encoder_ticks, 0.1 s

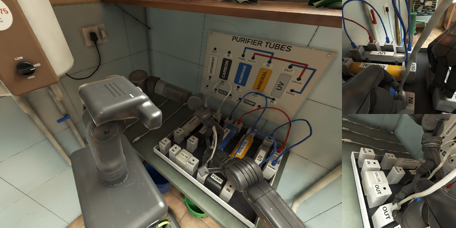R joints 101 55 -81 135 -89 55 -152, 335 -61 1004, -6 16 -99, 52 84 11, 1, tips 16 41 123, 24 62 126, 6 52 123, -10 43 56, -22 42 51. L joints 113 38 -104 105 122 -43 18, 428 1 1000, -39 -31 -87, -67 74 4, 2, tips 17 -35 124, 17 -58 125, 7 -45 62, -10 -43 56, -22 -42 51. Torso joints 238. Base. Camera 28 -249 1569, 43 63 -65, 82 -57 0
3202,2672,1124,3579,1033,2674,317,1,16,41,123,24,62,126,6,52,123,-10,43,56,-22,42,51,3333,2484,866,3237,3432,1562,2251,2,17,-35,124,17,-58,125,7,-45,62,-10,-43,56,-22,-42,51,238,0,0,2048

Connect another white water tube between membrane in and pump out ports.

3199,2664,1118,3580,1027,2676,324,0,19,64,112,21,47,121,6,44,119,-11,44,55,-21,41,51,3332,2481,861,3240,3427,1560,2254,0,19,-65,111,21,-31,112,7,-45,62,-10,-43,55,-22,-42,51,237,0,0,2048
